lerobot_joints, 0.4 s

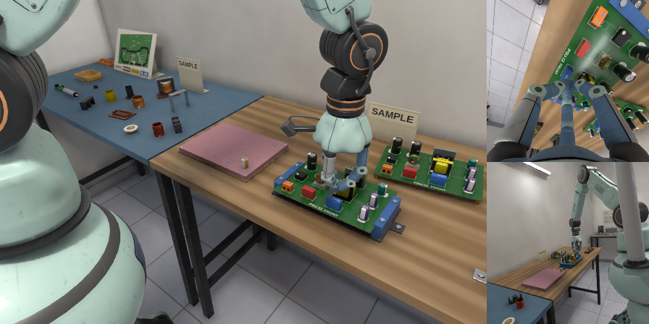R joints 19 32 112 6 28 -36, 413 -151 85, 0 0 -100, 98 20 0, 0, tips 0 -4 146, 2 5 146, -7 2 146. Torso joints 275. Base. Camera -7 -439 467, 49 67 -55, 78 -62 -6
{"j1.pos": 19.0, "j2.pos": 32.3, "j3.pos": 112.3, "j4.pos": 5.5, "j5.pos": 27.9, "j6.pos": -35.5, "grip.pos": 0, "thumb_x.pos": 0.0, "thumb_y.pos": -4.4, "thumb_z.pos": 145.8, "index_x.pos": 2.4, "index_y.pos": 5.2, "index_z.pos": 145.8, "middle_x.pos": -7.2, "middle_y.pos": 2.4, "middle_z.pos": 146.2, "t1.pos": 275.2, "forward.pos": 0.0, "left.pos": 0.0, "turn_left.pos": 0.0}

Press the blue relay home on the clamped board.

{"j1.pos": 18.9, "j2.pos": 31.7, "j3.pos": 112.2, "j4.pos": 5.4, "j5.pos": 28.7, "j6.pos": -35.3, "grip.pos": 17, "thumb_x.pos": 0.0, "thumb_y.pos": 10.7, "thumb_z.pos": 134.5, "index_x.pos": -17.1, "index_y.pos": -8.7, "index_z.pos": 127.4, "middle_x.pos": 15.3, "middle_y.pos": -8.1, "middle_z.pos": 127.8, "t1.pos": 275.4, "forward.pos": 0.0, "left.pos": 0.0, "turn_left.pos": 0.0}
